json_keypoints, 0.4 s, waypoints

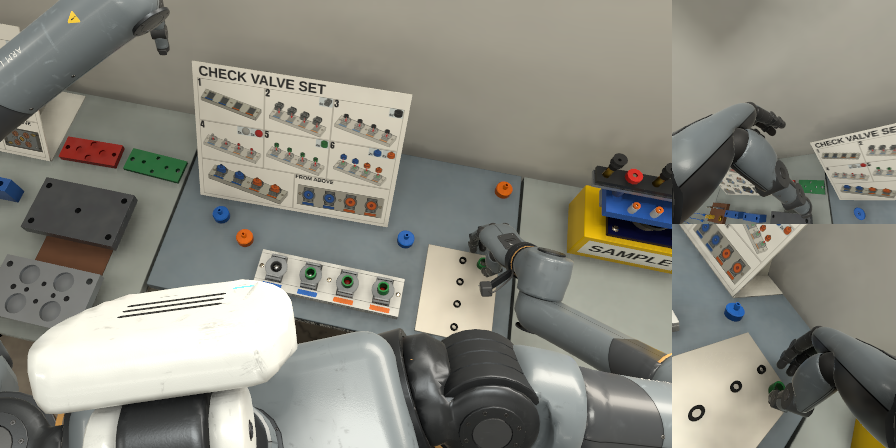R 332 -439 49, 0 1 -100, 100 0 0, 32, tips 17 23 124, 26 72 125, 6 71 125, -13 40 67. L 624 47 506, 0 0 -100, -100 0 0, 96, tips 17 13 122, 29 -106 123, 6 -107 125, -18 -107 121. Camera 24 -73 1032, 41 -9 -91, -21 -98 0
{"right": {"points": [331.5, -440.4, 168.8, 305.3, -439.2, 48.8, 357.8, -439.1, 48.9], "thumb": [17.1, 22.5, 123.7], "index": [25.8, 71.8, 125.2], "middle": [5.6, 71.2, 124.6], "ring": [-13.1, 40.5, 66.8]}, "left": {"points": [624.1, 47.0, 626.4, 566.0, 46.9, 506.4, 682.0, 46.9, 506.4], "thumb": [16.9, 12.6, 122.0], "index": [29.1, -106.0, 123.5], "middle": [5.6, -106.9, 124.6], "ring": [-18.0, -107.0, 121.0]}}

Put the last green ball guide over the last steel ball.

{"right": {"points": [330.9, -448.7, 164.7, 304.2, -447.2, 44.7, 357.2, -449.5, 44.6], "thumb": [17.2, 22.6, 123.7], "index": [25.9, 71.9, 125.1], "middle": [5.6, 70.6, 124.5], "ring": [-13.2, 40.5, 66.9]}, "left": {"points": [624.5, 47.2, 626.1, 566.5, 47.3, 506.1, 682.5, 47.2, 506.1]}}
